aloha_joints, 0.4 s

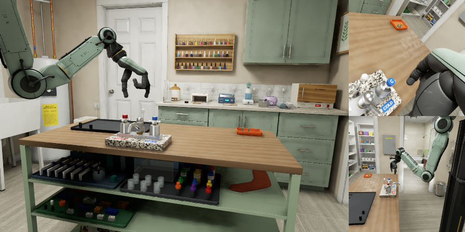R joints 28 6 123 -18 -96 23, 488 -264 1066, 0 0 -100, 53 -85 0, 46, tips 19 11 148, 19 100 150, 8 53 90, -13 48 80. Torso joints 796. Base. Camera -402 -769 1143, 93 34 -17, 34 -94 2
[0.482, 0.099, 2.153, -0.308, -1.669, 0.407, 0.40, 0.019, 0.011, 0.148, 0.019, 0.100, 0.150, 0.008, 0.053, 0.090, -0.013, 0.048, 0.080, 0.796, 0.000, 0.000, 0.000]

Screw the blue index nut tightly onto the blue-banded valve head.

done
